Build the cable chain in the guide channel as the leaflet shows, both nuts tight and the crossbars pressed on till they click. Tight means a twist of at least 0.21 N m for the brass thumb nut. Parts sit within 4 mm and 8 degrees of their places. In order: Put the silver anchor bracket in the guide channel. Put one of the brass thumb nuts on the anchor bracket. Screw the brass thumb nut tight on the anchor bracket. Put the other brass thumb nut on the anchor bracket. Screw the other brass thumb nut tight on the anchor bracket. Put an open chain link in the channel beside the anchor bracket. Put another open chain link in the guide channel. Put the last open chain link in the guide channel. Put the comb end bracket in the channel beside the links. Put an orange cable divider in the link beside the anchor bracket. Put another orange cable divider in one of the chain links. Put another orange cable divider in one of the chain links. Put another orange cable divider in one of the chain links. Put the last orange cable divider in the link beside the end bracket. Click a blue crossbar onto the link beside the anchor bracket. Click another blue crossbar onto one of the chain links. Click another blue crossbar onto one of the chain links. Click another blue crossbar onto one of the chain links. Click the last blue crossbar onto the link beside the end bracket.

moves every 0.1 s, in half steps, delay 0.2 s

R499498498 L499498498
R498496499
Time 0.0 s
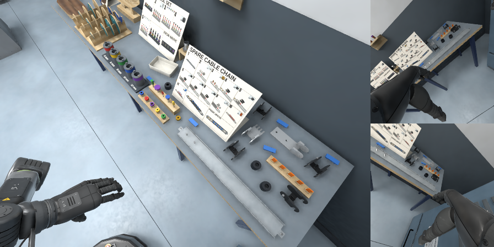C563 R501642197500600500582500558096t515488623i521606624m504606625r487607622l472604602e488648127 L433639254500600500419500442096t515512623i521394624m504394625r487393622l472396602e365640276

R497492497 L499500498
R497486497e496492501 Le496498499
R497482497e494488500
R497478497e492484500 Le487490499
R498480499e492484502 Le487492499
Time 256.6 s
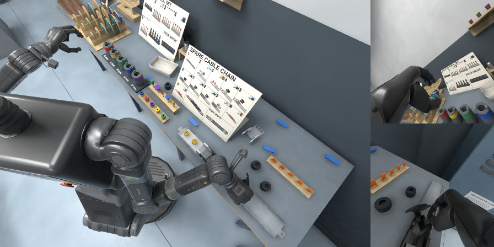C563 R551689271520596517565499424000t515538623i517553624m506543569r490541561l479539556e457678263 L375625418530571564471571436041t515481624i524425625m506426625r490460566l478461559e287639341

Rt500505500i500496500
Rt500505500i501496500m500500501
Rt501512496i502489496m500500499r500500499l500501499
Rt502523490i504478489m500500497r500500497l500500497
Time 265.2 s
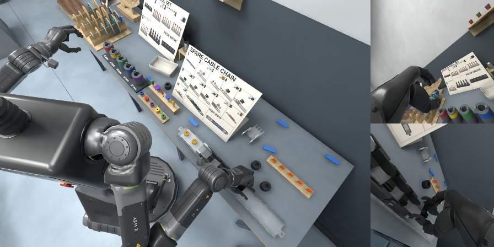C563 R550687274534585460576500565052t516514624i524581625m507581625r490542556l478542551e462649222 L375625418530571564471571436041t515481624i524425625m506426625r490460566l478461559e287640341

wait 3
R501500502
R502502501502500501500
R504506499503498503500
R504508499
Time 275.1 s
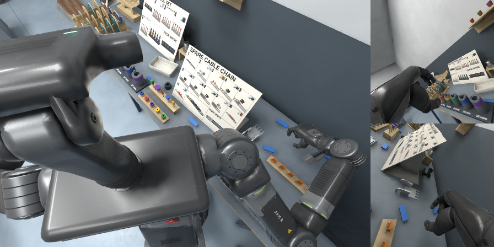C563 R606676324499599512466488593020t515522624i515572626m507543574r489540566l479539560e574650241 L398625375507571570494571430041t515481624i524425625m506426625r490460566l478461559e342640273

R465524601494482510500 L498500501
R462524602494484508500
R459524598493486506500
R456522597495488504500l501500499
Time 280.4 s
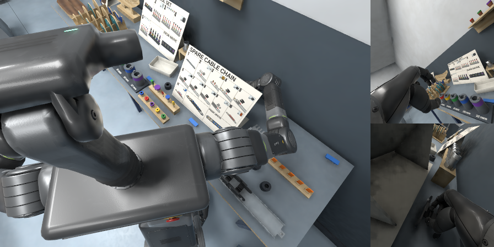C563 R567703395488599491439500579008t515530624i518562625m506544568r490540560l479540554e580652307 L398625375507571570494571429041t515481624i524425625m506426625r490460566l478461559e341639273

R501466502m501500497l500501499
R501448504
R506428513t506527489m500501498r499501499l500501499
R513414523
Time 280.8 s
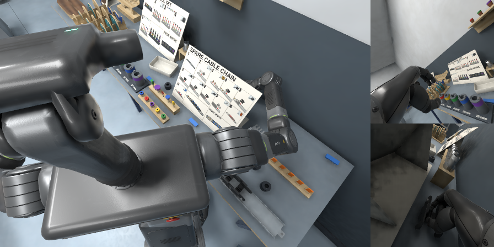C563 R567699396488599490439500579008t514530623i518562625m507544565r490541557l479540552e582650307 L398625375507571570494571429041t515481624i524425625m506426625r490460566l478461559e341639273

R516408520
R509416504m500500499r500502499l500501499
R498422486
R487426475
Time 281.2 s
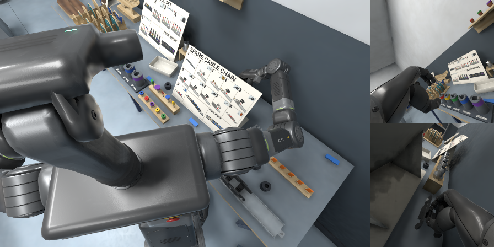C563 R569682399488599491439500579008t515530624i518563625m506545563r490542556l478541551e585644311 L398625375507571570494571429041t515481624i524425625m506426625r490460566l478461559e341639273

R483440478
R486458487
R491478496t506527489
R496488499
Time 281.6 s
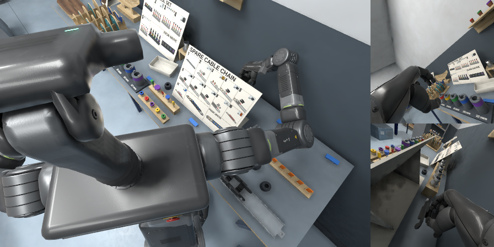C563 R567669395488599491439500579008t515530624i518563625m507545563r490543556l478542550e589640308 L398625375507571570494571429041t515481624i524425625m506426625r490460566l478461559e341639273

hold
hold
hold
B500501497
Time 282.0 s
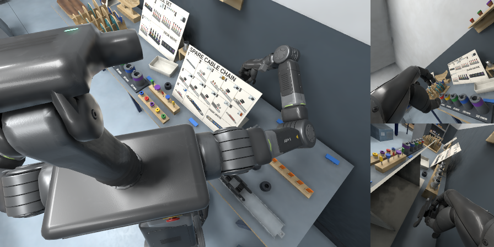C563 R567667395488599490439500579008t518530624i518562625m507545563r490543556l478542550e589639308 L398625375507571570494571429041t515481624i524425625m506426625r490460566l478461559e341639273

B499505489
B499511476
B499517463
B498523452
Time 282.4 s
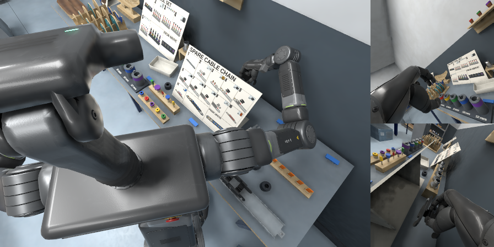C563 R569667393487599491440500580008t518530624i518562625m507545563r490543556l478542550e588639304 L400625377508571570492571430041t515481624i524425625m506426625r490460566l478461559e340639276

B498527442
B498531433
B498534427
B498536422
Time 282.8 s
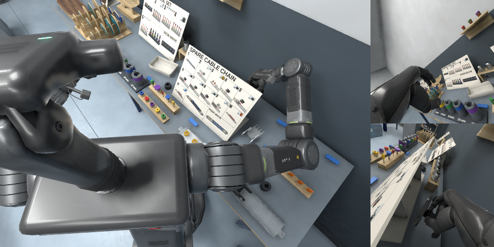C563 R575667374487599493453500588008t518530624i518562625m507545563r490543556l478542550e582639281 L406625383518571568482571431041t515481624i524425625m506426625r490460566l478461559e332639294

B499536422
B499536421
B498535424
B498533429
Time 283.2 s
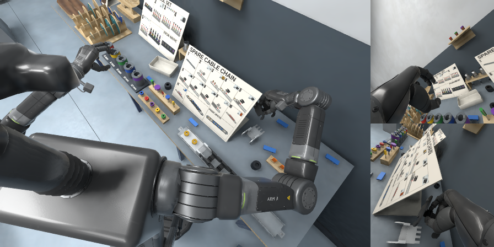C563 R582667344485599496474500597008t518530624i518562625m507545563r490543556l478542550e566639252 L419625391533571562467571437041t515481624i524425625m506426625r490460566l478461559e327639322

B498530435
B498526444
B499521454
B499516465
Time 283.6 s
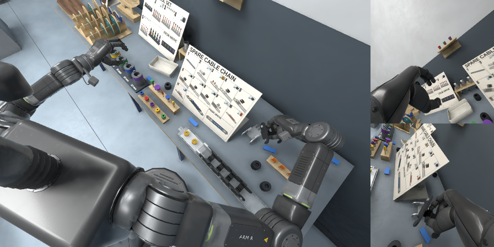C563 R581667317485599499494500600008t518530624i518562625m507545563r490543556l478542550e549640231 L431625396545571554455571445041t515481624i524425625m506426625r490460566l478461559e327639346

B499510478
hold
Rt502527489
hold
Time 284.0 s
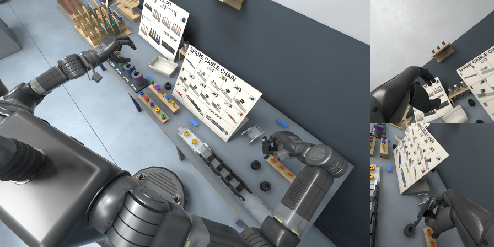C563 R579667305485599500503500600008t518530624i518562625m507545563r490543556l478542550e541640224 L437625398550571550450571450041t515481624i524425625m506426625r490460566l478461559e328639355

R502500499
hold
hold
hold
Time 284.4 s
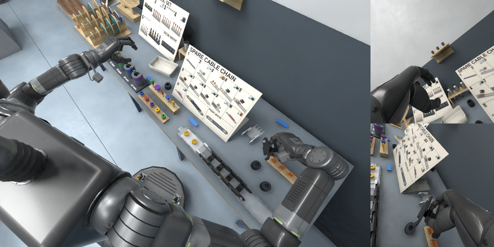C563 R580667305484599500503500600008t518530624i518563625m507545563r490543556l478542550e541640224 L437625397550571550450571450041t515481624i524425625m506426625r490460566l478461559e328639355

hold
hold
R496494495500506500500
R491488488502514499500
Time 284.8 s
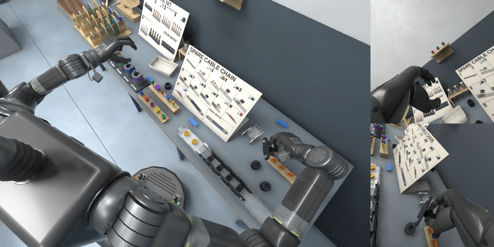C563 R580667305485599500503500600008t518530624i518563625m507545563r490543556l478542550e541640224 L437625398550571550450571450041t515481624i524425625m506426625r490460566l478461559e328639355

R478486467506526498500
R462490444508536500500
R448498425512544499500e414554412
R441506415515548496500e383574420
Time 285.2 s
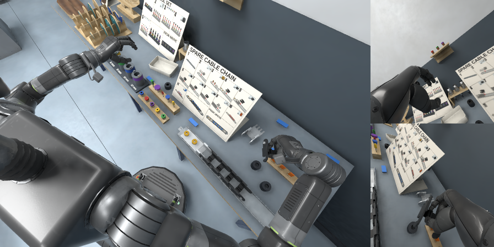C563 R576665299486599507520496598008t518530624i518563625m507545563r490543556l478542550e535642213 L437625398550571550450571450041t515481624i524425625m506426625r490460566l478461559e328639355

R441516413515552494500e363578432
R440522417512556492500e348572446
R443528429511556493500
R448530440509556493500
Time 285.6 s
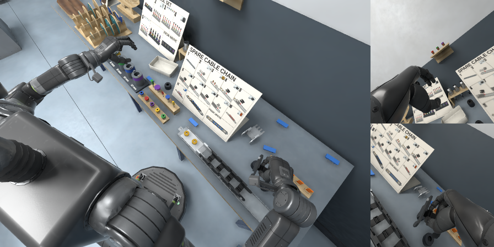C563 R564668281495598521554484583008t518530624i518563625m507545563r490543556l478542550e508657198 L437625397550571550450571450041t515481624i524425625m506426625r490460566l478461559e328640355

R453532451507556494500
R460532459503558495500
R468532467501558498500e389532533
R477530475501556502500e421514522
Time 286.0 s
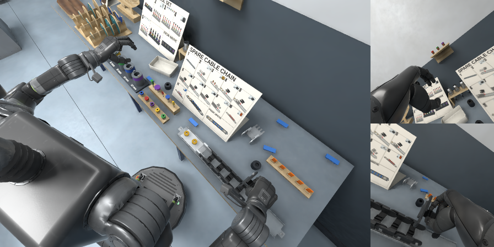C563 R556673271509596526579478557008t518530624i518562625m507545563r490543556l478542550e484665197 L437625397550571550450571450041t515481624i524425625m506426625r490460566l478461559e328639355

R484528480499556504500e454506513
R491524484497556505500e482506511
R499520488498558509500e512510515
R506514492499558511500e540512516
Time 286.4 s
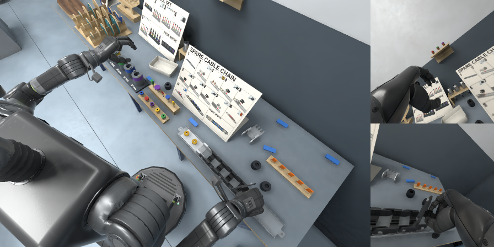C563 R551680264518596519597479515008t518530624i518562625m507545563r490543556l478542550e465669202 L437625397550571550450571450041t515481624i524425625m506426625r490460566l478461559e328640355

R515512494499558513500e553520533
R519510495500556515500e557528551
R524506496502556514500e556532568
R528504496504556513500e553532579
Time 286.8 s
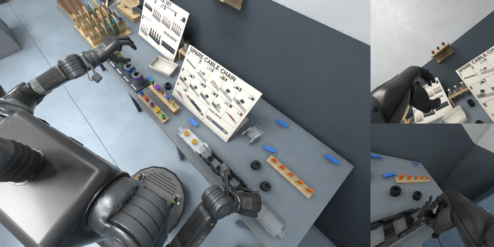C563 R553683262516598513596487474008t518530624i518562625m507545563r490543556l478542550e474673209 L437625397550571550450571450041t515481624i524425625m506426625r490460566l478461559e328639355

R531506498506556513500e548526584
R532510495506554513500e543520580
R524524497505548509500e531510552
R516536500504538505500e513506532
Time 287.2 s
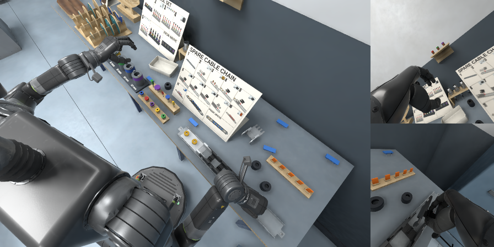C563 R559685261512599511579497438008t518530624i518563625m507545563r490543556l478542550e484679225 L437625397550571550450571450041t515481624i524425625m506426625r490460566l478461559e328639355

R508532498501522502500
R504522499
R502510499
R500502500500500500500
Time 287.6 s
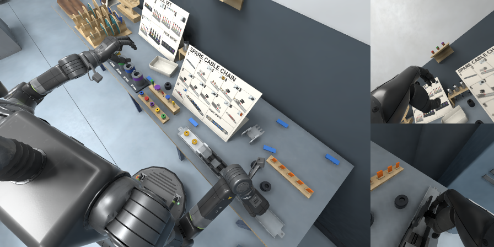C563 R561691261512599510566500425008t518530624i518563625m507545563r490543556l478542550e485679229 L437625397550571550450571450041t515481624i524425625m506426625r490460566l478461559e328639355

hold
hold
hold
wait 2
R502500501
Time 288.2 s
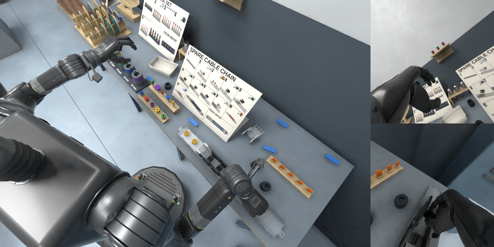C563 R561691261512599510566500425008t518530624i518563625m507545563r490543556l478542550e485680229 L437625397550571550450571450041t515481624i524425625m506426625r490460566l478461559e328639355

hold
R502500501
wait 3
R502502501495500504500
R502506501489498507500
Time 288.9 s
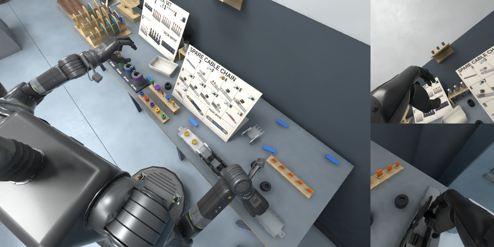C563 R561692261512599510566500425008t518530624i518563625m507545563r490543556l478542550e485680229 L437625397550571550450571450041t515481624i524425625m506426625r490460566l478461559e328639355

R503508503488498508500
R502508501489498507500
R502510501493500504500
R502510501
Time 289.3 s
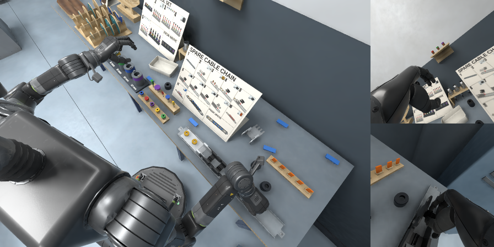C563 R561693261507600504567498426008t518530624i518563625m507545563r490543556l478542550e487679230 L437625397550571550450571450041t515481624i524425625m506426625r490460566l478461559e328639355

R501512502
R500510500
R500510500
R500510500
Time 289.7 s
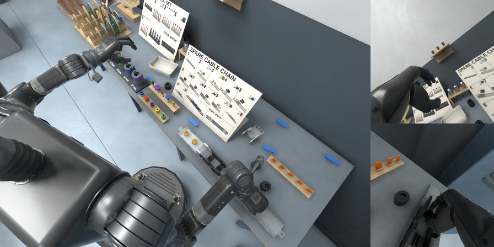C563 R561696261506600501567497426008t518530624i518563625m507545563r490543556l478542550e487679230 L437625397550571550450571450041t515481624i524425625m506426625r490460566l478461559e328639355

R500512500
R500512500
R500510500
R500510500
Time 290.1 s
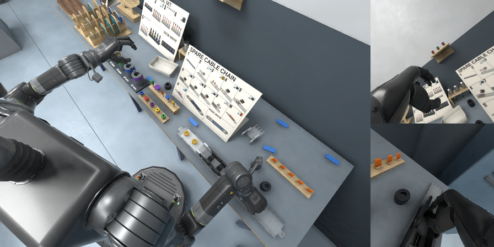C563 R561698261506600501567497426008t518530624i518563625m507545563r490543556l478542550e486680230 L437625397550571550450571450041t515481624i524425625m506426625r490460566l478461559e328639355

R500510500
R502510499
R502510501
R501512502
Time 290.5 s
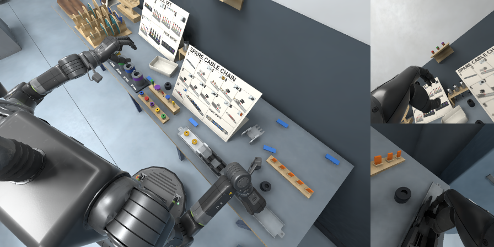C563 R561701261506600501567497426008t518530624i518563625m507545563r490543556l478542550e485680230 L437625397550571550450571450041t515481624i524425625m506426625r490460566l478461559e328639355

R500512500e500498492
R500510500e500498492
R500498500e499502502
hold
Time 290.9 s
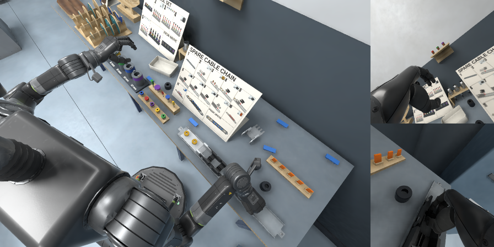C563 R561702261507600502567497426008t518530623i518563625m507545563r490543556l478542550e485679229 L436625398550571550450571450041t515481624i524425625m506426625r490460566l478461559e328639355

hold
hold
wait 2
Rt502519494i501479492
Rt501506499i500494499
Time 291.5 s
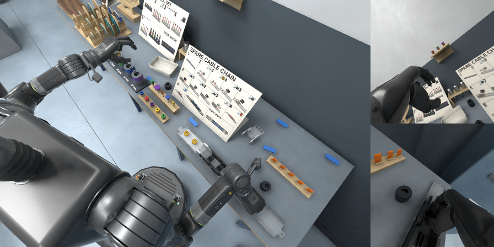C563 R561702261506600501567497426008t518530623i518563625m507545563r490543556l478542550e484680230 L437625397550571550450571450041t515481624i524425625m506426625r490460566l478461559e328639355

Rt500499500i501501500
Rt500499500i501501500
Rt500499500i501501500
Rt500498500i500502500
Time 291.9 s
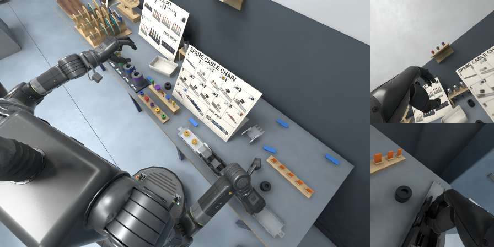C563 R561702261506600501567497426012t517528624i518565626m507545563r490543556l478542550e485680230 L437625397550571550450571450041t515481624i524425625m506426625r490460566l478461559e328639355

Rt500494500i500506500m500499502r500499502l500499501
Rt499494500i499506500m500499506r500498504l500499503
Rt498495500i498504500m500498507r500497505l501498506
Rm500499507r500499506l501499504
R502496501t497498501i498501500m500500505
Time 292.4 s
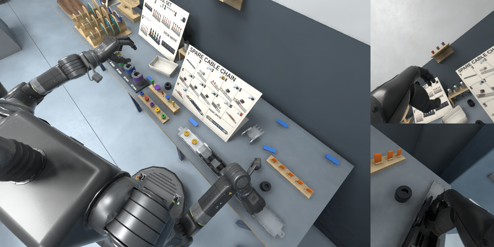C563 R561702261506600501567497426020t517522624i517571626m507543568r490541560l478540554e484680230 L437625397550571550450571450041t515481624i524425625m506426625r490460566l478461559e328639355

R502484501m500501504r500500504l500500502
R500470500t499500500r500500502
R500458500t501501500r500500502l500500502
R500452500l500500502
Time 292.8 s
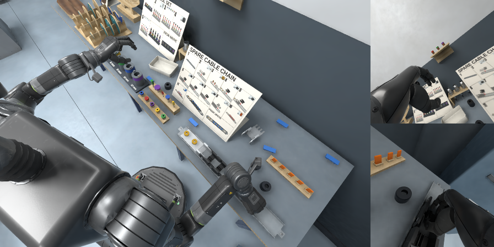C563 R561699261506600501567497426022t514520625i515572626m507543574r490540565l478540557e486680230 L437625397550571550450571450041t515481624i524425625m506426625r490460566l478461559e328639355

R502448501t501501500e519498518
R502452501l501500501e516500520
R501462502l501499501e511502524
R500476500e503504524
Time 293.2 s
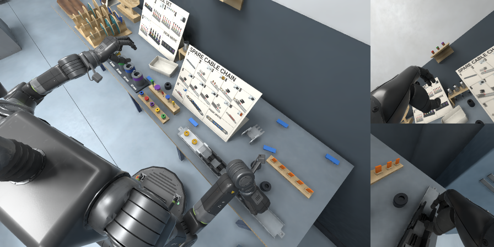C563 R561689261506600502567497426021t515521625i515572626m507543574r490541566l478540559e489679233 L437625397550571550450571450041t515481624i524425625m506426625r490460566l478461559e328639355

R500488500e498502515
Re500500506
hold
hold
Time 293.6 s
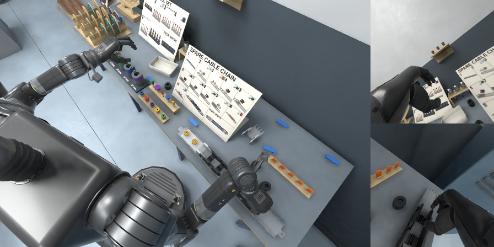C563 R561686261506600501567497426021t515521625i515572626m507543574r490541566l479539560e490680237 L437625398550571550450571450041t515481624i524425625m506426625r490460566l478461559e328639355

hold
Rt500496501i500506501m499500506
Rt500485502i502514502m498507526
Rt500476500i505525500m497531544
Rt500475498i506526497m497556541
Rt500481497i506518497m500547523
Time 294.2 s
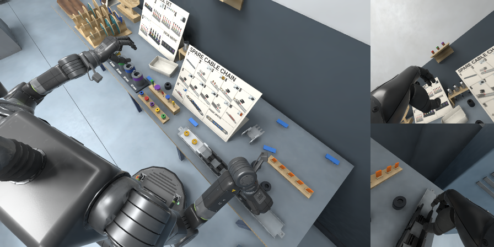C563 R561686261506600501567497426047t515507626i517588627m504552603r490541566l479539560e490680237 L437625398550571550450571450041t515481624i524425625m506426625r490460566l478461559e328639355

Ri504508498m504532505
Rm503514500
hold
R500498500500498500500t500502501i500494501m501496500
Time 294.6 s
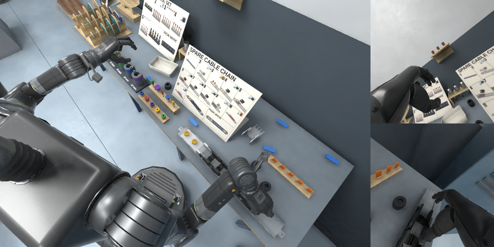C563 R561686261506600501567497426096t515489623i523605624m506604626r490541566l479539560e490680237 L437625398550571550450571450041t515481624i524425625m506426625r490460566l478461559e328639355

R502496501498490501500t500508501i500488501m500489499
R507492504498478501500t500512501i500491501m500489500
R515486510496464501500t500512501i500495500m500496500e508496483
R523482516494452502500t500505501i501500500e509496493
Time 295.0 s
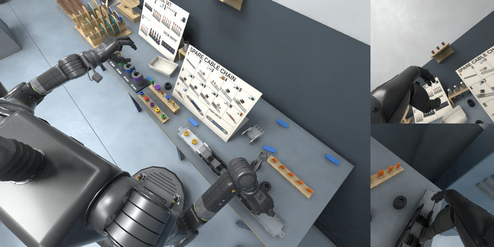C563 R562685261506600501572496431085t515495624i523595625m506596625r490541566l479539560e490680235 L437625398550571550450571450041t515481624i524425625m506426625r490460566l478461559e328639355

R532478524494446500500t500501501i500496501m500496500r500500499l500500499e516494489
R537478529493444498500t500492498i500498500m500497500r500499500l500501500
R538480531493444498500t500498499i500498500m500497500
R538480533493442496500t500499499r500500501
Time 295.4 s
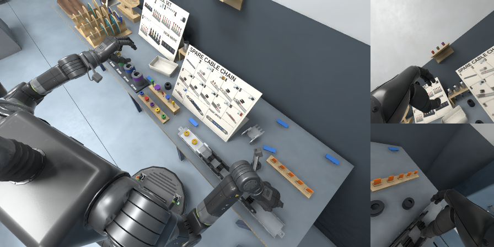C563 R568681266506600498592494462078t515499626i524592626m506592625r490540566l479539559e494678232 L437625398550571550450571450041t515481624i524425625m506426625r490460566l478461559e328639355

R537482536495444495500t500502500
R535484538495444495500t500503500l500499500
R534486540495442495500
R531488543495442495500
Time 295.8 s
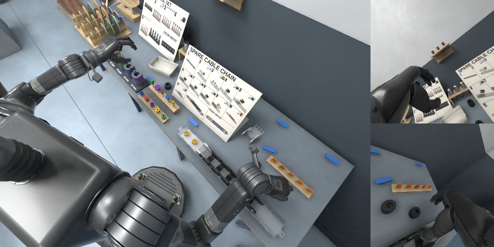C563 R576677273510599496599491503077t515499625i524591626m506592625r490540566l479539560e501674226 L437625397550571550450571450041t515481624i524425625m506426625r490460566l478461559e328639355

R529490546497442497500t500505501i500497500m500496500r500500499l500500499
R526492549497444497500t501516500i499492500m500491499r500500497l501500497
R524494551497444497500t500498500i500501500m500500499r500500499l501500500
R521498552497444497500t500505499i500498500m500499500r500500499l501500500
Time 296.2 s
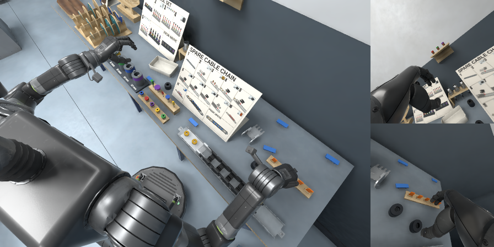C563 R581675281513599497591489539070t515504625i524590626m506589625r490540566l478539559e508671223 L437625397550571550450571450041t515481624i524425625m506426625r490460566l478461559e328639355

R517500555497444497500t499492499i500504500m500506501r500500502l500500501
R513502556497444497500r500500501l500500501
R509506562495442497500m500503500
R505510563495442497500
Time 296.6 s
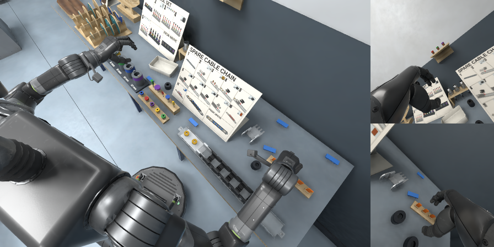C563 R586675294517599500564489576071t515504625i523590626m506591626r490540566l479539559e519663221 L437625397550571550450571450041t515481624i524425625m506426625r490460566l478461559e328639355

R502510566495444497500
R496514569495444495500
R490518571495444495500
R487520572495442495500
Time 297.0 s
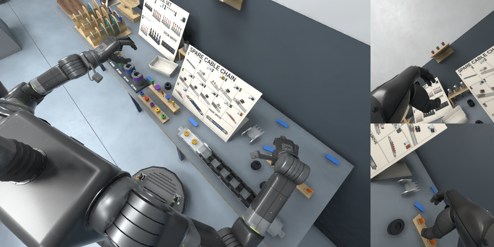C563 R587678308519598503528492596074t515502625i523591626m506591625r490540566l479539560e529657225 L437625397550571550450571450041t515481624i524425625m506426625r490460566l478461559e328639355

R481522574495442495500
R477524575496444495500
R471526574496444493500
R470528571496444493500
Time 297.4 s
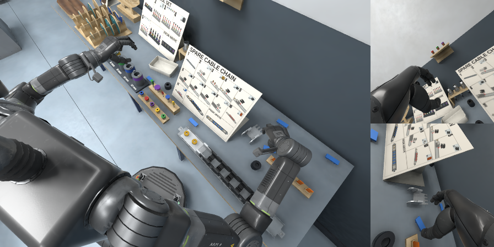C563 R584683323520598507487496599074t515502625i523591626m506591625r490540566l479539560e535653237 L437625398550571550450571450041t515481624i524425625m506426625r490460566l478461559e328639355

R471526560498448492500
R475520544500454494500
R484512525501466496500
R492504510501480498500
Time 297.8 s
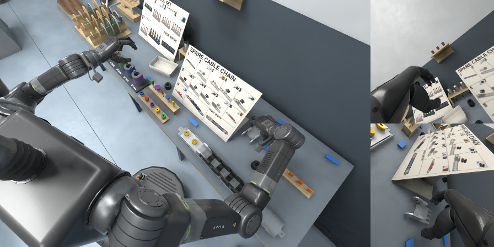C563 R578688336522597513451500587074t515502625i523591626m506591625r490540566l479539560e537651250 L437625398550571550450571449041t515481624i524425625m506426625r490460566l478461559e328639355

hold
R498498499500498500500
hold
hold
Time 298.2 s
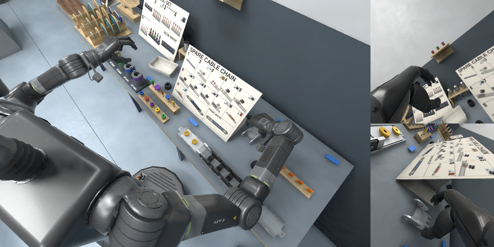C563 R577689338521597515443500582074t515502625i523591626m506591625r490540566l479539560e537651253 L437625398550571550450571449041t515481624i524425625m506426625r490460566l478461559e328639355

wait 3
R499496496
hold
hold
R498500499
R498508499
R499518498
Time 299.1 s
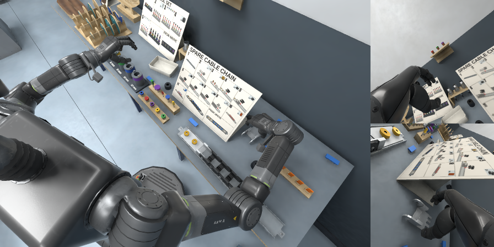C563 R577689337521597515443500582074t515502625i523591626m506591625r490540566l479539560e537651252 L437625398550571550450571449041t515481624i524425625m506426625r490460566l478461559e328639355

R499528498
R498532499
R498530499
R498524501
